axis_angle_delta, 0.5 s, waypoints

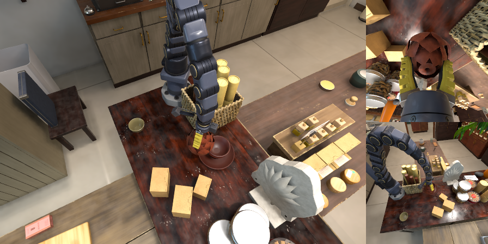R 190 -302 1088, 0 0 -100, 18 98 0, 56. Camera 226 -633 1666, -17 53 -83, 96 29 0

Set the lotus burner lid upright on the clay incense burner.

position: 7.5 2.8 0.0; rotation: 0.22 -0.70 0.68 0.2; gripper: 4.7
